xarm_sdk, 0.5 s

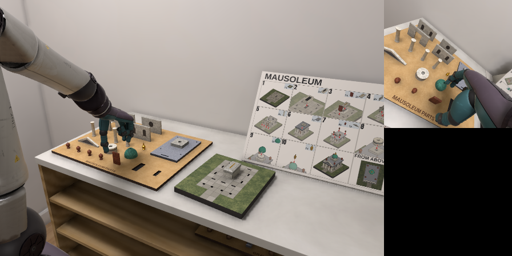R 471 147 85, 0 0 -100, 100 -1 0, 70, tips 15 4 125, 24 89 126, 7 89 125, -10 40 66, -22 39 59. Base. Camera -121 -458 486, 79 46 -40, 50 -86 0
arm.set_servo_cartesian([471.3, 147.3, 85.0, 179.9, 0.0, 89.7])
arm.set_gripper_position(622)
arm.move_thumb(14.9, 4.1, 124.5)
arm.move_index(24.1, 89.4, 125.6)
arm.move_middle(6.7, 89.2, 125.2)
arm.move_ring(-9.7, 40.1, 65.8)
arm.move_little(-21.5, 39.2, 59.0)
base.move(0.0, 0.0, 0.0)

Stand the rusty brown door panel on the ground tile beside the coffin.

arm.set_servo_cartesian([469.3, 153.9, 73.4, 180.0, 0.1, 90.2])
arm.move_thumb(14.9, 4.4, 124.5)
arm.move_index(24.0, 89.8, 125.2)
arm.move_middle(6.7, 89.8, 125.2)
arm.move_ring(-9.7, 40.2, 66.0)
arm.move_little(-21.3, 39.2, 59.1)
base.move(0.0, 0.1, 0.0)
